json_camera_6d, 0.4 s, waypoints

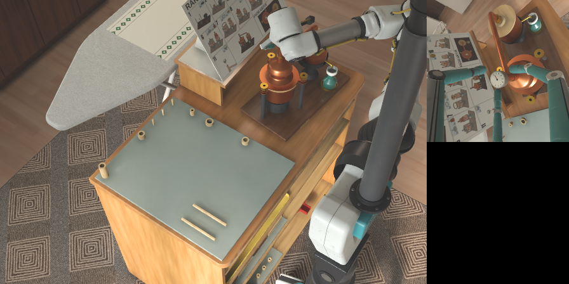R 216 -315 1797, 10 -1 100, -12 99 2, 49, tips 0 -31 199, 27 15 200, -27 15 199. Base. Camera 1615, -4 -58 -81
{"arm": {"position": [0.216, -0.315, 1.797], "rotation": [0.988, 0.119, -0.095, -0.117, 0.993, 0.023], "gripper": 0.049, "thumb": [0.000, -0.031, 0.199], "index": [0.027, 0.015, 0.200], "middle": [-0.027, 0.015, 0.199]}, "base": [0.000, 0.000, 0.000]}

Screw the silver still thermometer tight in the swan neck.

{"arm": {"position": [0.215, -0.318, 1.791], "rotation": [0.988, 0.121, -0.100, -0.135, 0.979, -0.149], "gripper": 0.050, "thumb": [0.000, -0.031, 0.199], "index": [0.027, 0.016, 0.199], "middle": [-0.028, 0.015, 0.199]}, "base": [0.000, 0.000, 0.000]}
